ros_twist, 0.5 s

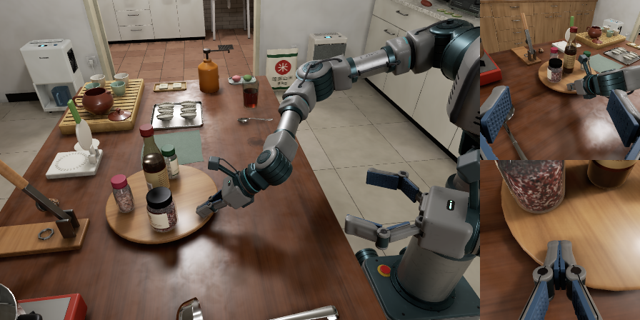R 695 -10 44, 77 -7 -63, -9 -100 0, 0. L 453 249 309, 80 -59 -12, -59 -81 4, 96. Camera 643 575 630, -6 -80 -60, -100 8 -1

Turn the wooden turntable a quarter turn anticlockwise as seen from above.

right_twist: {linear: {x: -0.045, y: -0.119, z: -0.004}, angular: {x: 0.01, y: 0.02, z: 0.36}}
right_gripper: {position: 0.000}
left_twist: {linear: {x: -0.001, y: 0.000, z: 0.000}, angular: {x: 0.00, y: 0.00, z: 0.00}}
left_gripper: {position: 0.096}
